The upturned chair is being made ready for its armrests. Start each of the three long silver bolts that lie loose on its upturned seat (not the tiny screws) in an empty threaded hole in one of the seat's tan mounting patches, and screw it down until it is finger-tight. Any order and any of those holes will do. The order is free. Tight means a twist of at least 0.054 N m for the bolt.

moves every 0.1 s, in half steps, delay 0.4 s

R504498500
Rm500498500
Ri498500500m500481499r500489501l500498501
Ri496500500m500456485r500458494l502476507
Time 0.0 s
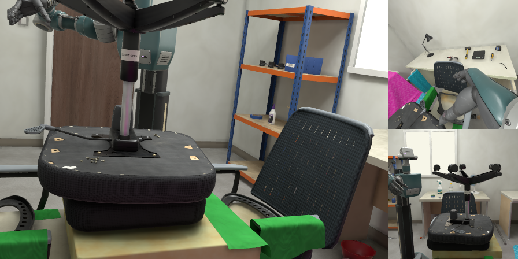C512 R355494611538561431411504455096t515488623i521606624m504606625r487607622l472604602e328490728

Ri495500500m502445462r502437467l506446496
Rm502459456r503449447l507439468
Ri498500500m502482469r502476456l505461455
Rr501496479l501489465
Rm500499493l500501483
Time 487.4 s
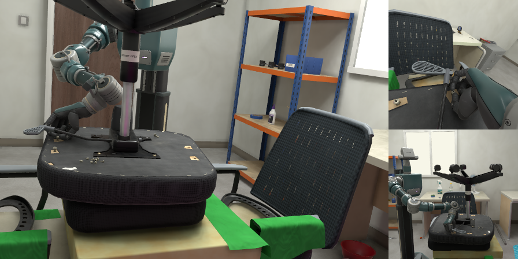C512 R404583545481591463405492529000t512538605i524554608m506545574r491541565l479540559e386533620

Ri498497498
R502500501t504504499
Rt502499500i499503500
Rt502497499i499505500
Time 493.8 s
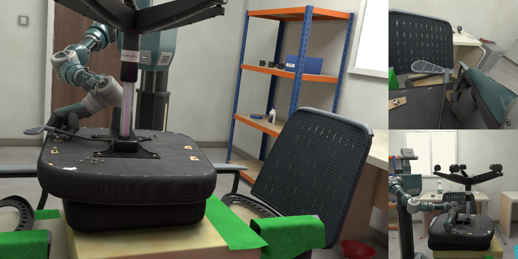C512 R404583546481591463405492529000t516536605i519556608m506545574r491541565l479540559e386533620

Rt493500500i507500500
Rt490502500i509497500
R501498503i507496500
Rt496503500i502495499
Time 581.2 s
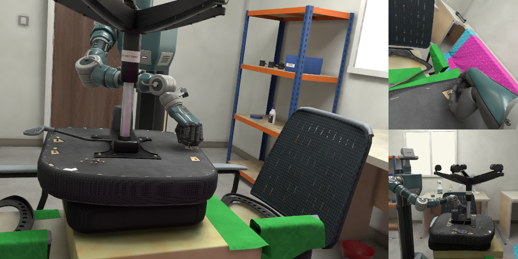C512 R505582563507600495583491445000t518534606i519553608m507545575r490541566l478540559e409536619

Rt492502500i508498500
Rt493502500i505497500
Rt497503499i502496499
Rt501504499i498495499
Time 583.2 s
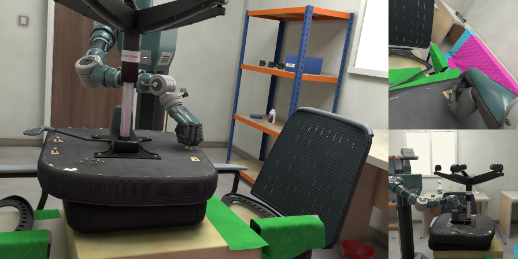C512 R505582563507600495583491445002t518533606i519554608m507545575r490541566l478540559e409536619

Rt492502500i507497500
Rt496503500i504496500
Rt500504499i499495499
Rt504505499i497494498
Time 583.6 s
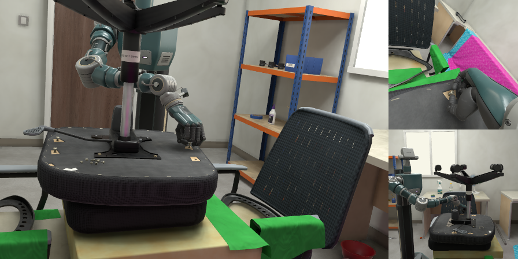C512 R506582563507600495583491445005t514531606i523557608m507545575r490541566l478540559e409536619

Rt504505499i496494498
Rt504503500
hold
Rt504502499i498497498
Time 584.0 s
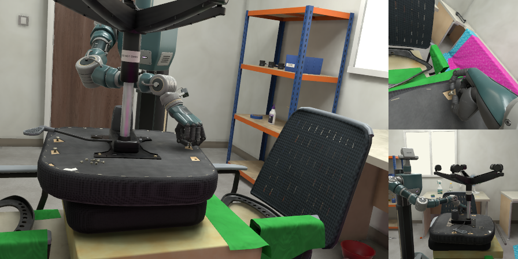C512 R505582563507600495583491445000t511535606i525552607m507545575r490541566l478540559e409536619

Rt504502499i497497498
Rt505502499
Ri497497498
Rt505503498
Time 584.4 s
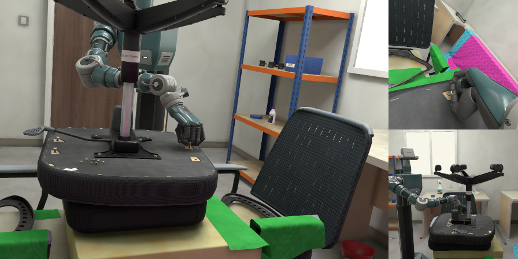C512 R505582563507600495583491445000t513536606i524552608m507545575r490541566l478540559e409535619

hold
R501500503t504503498i500497498
Rt502498500i499503500
Rt502496500i499506500
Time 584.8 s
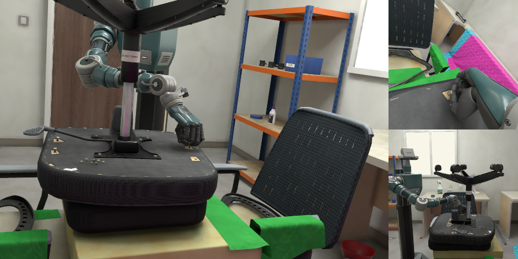C512 R505582563507600495583492445000t516535607i520552608m507545575r490541566l478540559e409535619

Rt501496500
Rt497498500i503503500
Rt493500500i506499500
Rt492502500i508497500
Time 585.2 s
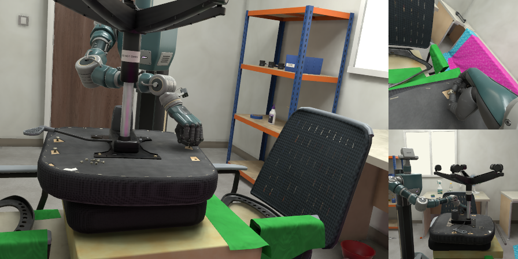C512 R505582563507600495583491445002t518533606i519555608m507545575r490541566l478540559e409536619

Rt494503500i505496500
Rt498503499i501496499
Rt502505499i497494498
Rt504506499i496494498
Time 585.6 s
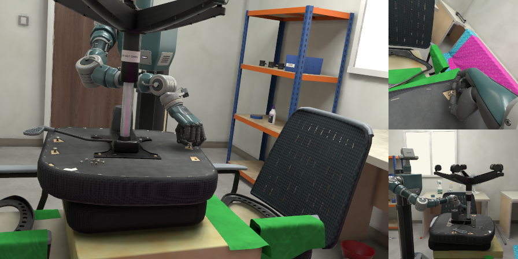C512 R505582563507600495583491445004t511532606i526556608m507545575r490541566l478540559e409536619

Rt504504500
hold
Rt504502499i498497498
Ri497497498
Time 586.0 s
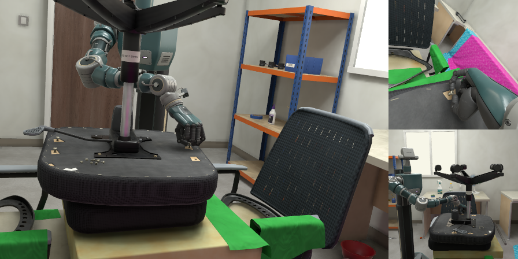C512 R506582563507600495583491445000t511536606i525551607m507545575r490541566l478540559e409536619

Rt505501499
Ri497497498
Rt505502499i498497498
hold
Rt504502499
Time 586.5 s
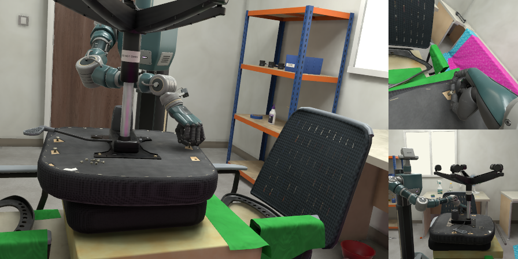C512 R505582563507600495583491445000t513536606i523552608m507545575r490541566l478540559e409535619

Rt503498500i499502500
Rt503496500i499505500
Rt502496500i499506500
Rt499497500i501504500
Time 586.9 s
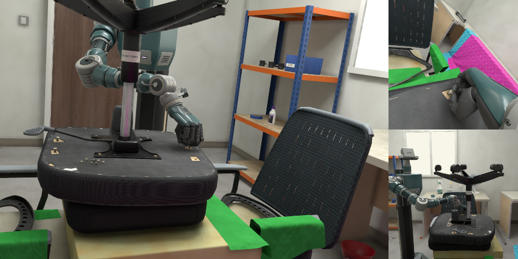C512 R505582562507600495583492444000t516535606i520552607m507545575r490541566l478540559e409536619

Rt495500500i505501500
Rt492501500i507498500
Rt492502500i506497500
Rt496503500i503496500
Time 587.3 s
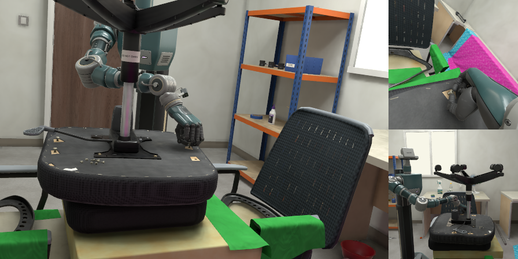C512 R505582563507600495583491445005t518531606i519557607m507545575r490541566l478540559e409536619

Rt501504499i499495499
Rt504506499i497494499
Rt504505499i496495498
Rt503503500i497496499
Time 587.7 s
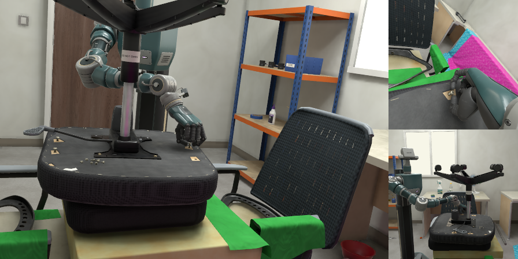C512 R505582563507600495583491445003t510532606i526555607m507545575r490541566l478540559e409536619

Rt503502499
Rt504502499i498497498
Rt504501499i497497498
Rt505501499
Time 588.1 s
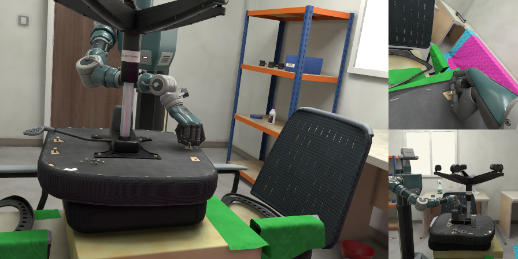C512 R506582563507600495583491445000t512536606i524551607m507545575r490541566l478540559e409536619

Ri498497498
Rt504502498i498498498
Rt504502498
Rt503498500i499501500
